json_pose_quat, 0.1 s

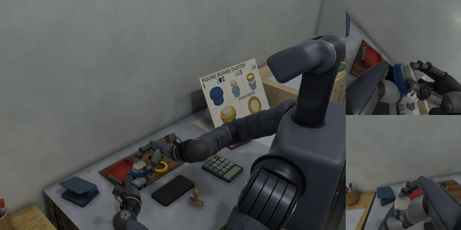R 519 63 962, 53 51 -67, 77 -62 15, 33, tips 16 23 124, 24 66 125, 6 75 126, -10 43 56, -22 42 50. L 505 17 921, -29 -93 21, -93 32 15, 0, tips 16 -45 121, 23 -57 123, 5 -43 118, -10 -44 56, -22 -42 51. Camera -23 788 1678, 43 -75 -50, -86 -51 1
{"right": {"position": [0.519, 0.063, 0.962], "rotation": [0.113, -0.811, -0.423, -0.389], "gripper": 0.033, "thumb": [0.016, 0.023, 0.124], "index": [0.024, 0.066, 0.125], "middle": [0.006, 0.075, 0.126], "ring": [-0.010, 0.043, 0.056], "little": [-0.022, 0.042, 0.050]}, "left": {"position": [0.505, 0.017, 0.921], "rotation": [0.661, 0.412, -0.474, 0.411], "gripper": 0.000, "thumb": [0.016, -0.045, 0.121], "index": [0.023, -0.057, 0.123], "middle": [0.005, -0.043, 0.118], "ring": [-0.010, -0.044, 0.056], "little": [-0.022, -0.042, 0.051]}}

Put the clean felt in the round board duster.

{"right": {"position": [0.519, 0.064, 0.962], "gripper": 0.035, "thumb": [0.015, 0.021, 0.124], "index": [0.024, 0.068, 0.125], "middle": [0.007, 0.077, 0.126]}, "left": {"position": [0.505, 0.017, 0.922], "rotation": [0.659, 0.413, -0.476, 0.410], "thumb": [0.014, -0.056, 0.117], "index": [0.022, -0.051, 0.121], "middle": [0.005, -0.037, 0.113], "ring": [-0.010, -0.043, 0.055], "little": [-0.021, -0.041, 0.051]}}
